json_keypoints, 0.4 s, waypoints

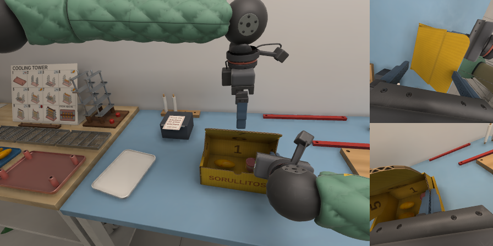R 737 -226 924, 89 3 -45, -1 -100 -9, 2. L 759 -127 1048, 2 -2 -100, -99 -11 -1, 108. Camera 304 -144 1310, 78 30 -55, 30 -95 -9
{"right": {"points": [629.9, -229.5, 977.4, 737.4, -214.9, 925.0, 737.2, -236.7, 923.0]}, "left": {"points": [757.1, -124.0, 1167.7, 695.2, -134.1, 1046.9, 822.7, -119.6, 1048.6]}}

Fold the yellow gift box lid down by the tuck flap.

{"right": {"points": [630.5, -228.7, 977.6, 737.5, -214.8, 924.0, 737.2, -235.2, 922.1]}, "left": {"points": [763.5, -130.6, 1154.8, 699.7, -134.7, 1034.6, 827.7, -125.4, 1034.9]}}
